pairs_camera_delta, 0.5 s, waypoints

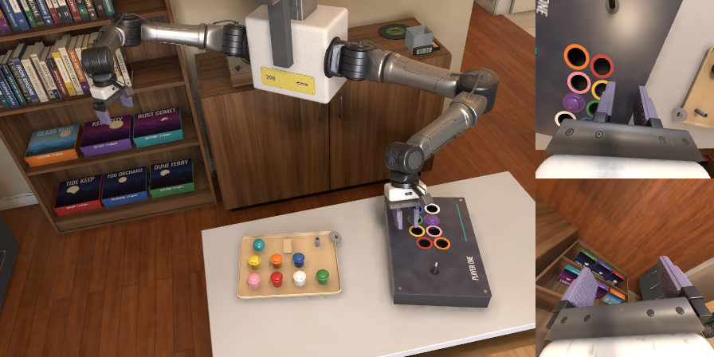R -470 -209 1465, 10 76 65, -43 62 -66, 94. L 361 112 1229, 12 95 30, -99 12 0, 30. Base. Camera 1860, -10 -74 -66

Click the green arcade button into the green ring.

R: position x=+0 y=+0 z=+0 | L: position x=-184 y=+82 z=-40 rotation rx=+0.0 ry=+8.1 rz=+7.1 | base forward=+0 left=+0 turn_left=+0.0
